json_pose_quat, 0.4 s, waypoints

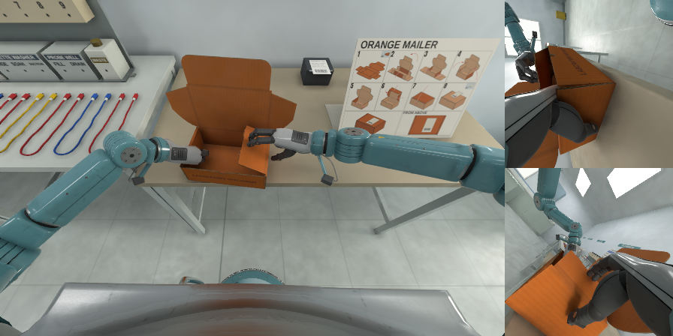R 488 -27 90, 27 60 -76, 10 76 64, 76, tips 15 1 125, 21 93 126, 4 92 125. L 522 193 22, 67 4 -74, 5 99 10, 3, tips 13 -38 123, 19 -56 123, 4 -56 125. Base. Head 1 57. Camera 156 0 500, 55 1 -84, 2 -100 0
{"right": {"position": [0.488, -0.027, 0.090], "rotation": [0.109, 0.093, 0.932, 0.332], "gripper": 0.076, "thumb": [0.015, 0.001, 0.125], "index": [0.021, 0.093, 0.126], "middle": [0.004, 0.092, 0.125]}, "left": {"position": [0.522, 0.193, 0.022], "rotation": [0.358, 0.042, 0.932, 0.037], "gripper": 0.003, "thumb": [0.013, -0.038, 0.123], "index": [0.019, -0.056, 0.123], "middle": [0.004, -0.056, 0.125]}, "base": [0.000, 0.000, 0.000], "head": [0.017, 0.991]}

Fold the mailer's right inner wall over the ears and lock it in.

{"right": {"position": [0.488, -0.026, 0.086], "rotation": [0.121, 0.086, 0.942, 0.302], "gripper": 0.075, "index": [0.021, 0.091, 0.126]}, "left": {"position": [0.521, 0.194, 0.007], "rotation": [0.373, 0.042, 0.926, 0.038], "gripper": 0.000, "thumb": [0.020, -0.073, 0.104], "index": [0.020, -0.037, 0.114], "middle": [0.005, -0.043, 0.118]}}
